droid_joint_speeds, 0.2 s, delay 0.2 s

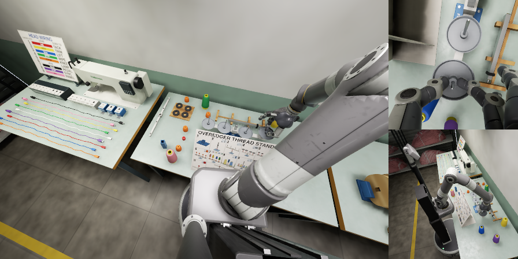R joints 46 23 11 115 -15 58 -49, 431 -244 902, -6 15 -99, 100 -4 -6, 14, tips 0 -20 175, 30 94 176, 0 17 177, -30 95 176. Torso joints 715. Base. Camera 7 162 1568, 51 4 -86, 9 -100 0

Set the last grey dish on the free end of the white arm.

[-0.02, 0.16, -0.02, 0.04, 0.04, -0.23, 0.07, 1.00, 0.000, 0.015, -0.005, 0.000, 0.000, 0.000, 0.000, -0.021, -0.010, 0.000, 0.000, 0.000, 0.000, 0.000, 0.000, 0.00]
